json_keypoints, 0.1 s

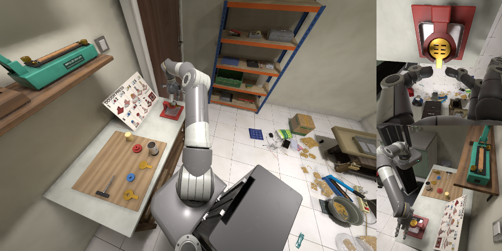R 623 -382 932, -15 0 -99, 44 -90 -7, 26, tips 0 -26 158, 30 120 161, 0 23 162, -30 125 157. Base. Camera -7 104 1627, 44 -43 -79, -71 -71 0
{"arm": {"points": [641.3, -382.3, 1050.8, 612.8, -361.6, 933.8, 632.9, -402.6, 930.6], "thumb": [0.0, -25.7, 157.7], "index": [30.3, 120.1, 161.1], "middle": [0.0, 23.4, 161.6], "ring": [-30.3, 124.6, 156.9]}, "base": [0.0, 0.0, 0.000]}

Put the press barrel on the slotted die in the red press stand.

{"arm": {"points": [641.6, -382.6, 1059.6, 612.9, -361.7, 942.7, 633.0, -402.7, 939.4], "thumb": [0.0, -25.8, 157.7], "index": [30.3, 123.7, 157.6], "middle": [0.0, 23.3, 160.3], "ring": [-30.3, 125.5, 156.7]}, "base": [0.1, 0.0, 0.000]}
